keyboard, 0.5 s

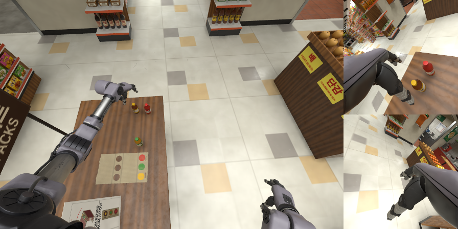R 439 762 -13, 0 100 0, 50 0 87, 96, tips 15 -12 123, 26 105 124, 5 106 125, -16 106 122, -40 102 103. L -270 764 538, 0 100 0, -51 0 -86, 96, tips 15 11 123, 26 -104 125, 5 -105 125, -11 -40 66, -27 -37 60. Base. Head 30 62. Camera 960, 0 88 47, 100 0 0

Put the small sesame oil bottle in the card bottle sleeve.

L> f71 x33 thumb 0 -18 0 index -2 18 0 middle 0 18 0
